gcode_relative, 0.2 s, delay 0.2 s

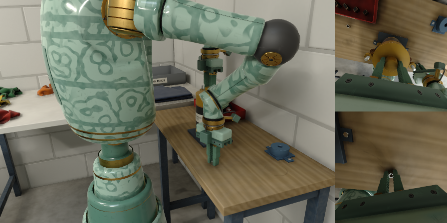R 291 -194 794, 0 -2 -100, 32 -95 1, 12. L 376 -4 978, -1 0 -100, -2 -100 0, 34. Base. Camera -77 -857 1243, 29 89 -34, 94 -33 -4

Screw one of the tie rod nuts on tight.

T1 G91 G1 X0.0 Y0.0 Z0.0 A0.0 B0.0 C0.0 S0.0
T2 G91 G1 X-0.2 Y0.1 Z-1.1 A0.0 B0.0 C0.0 S47.5
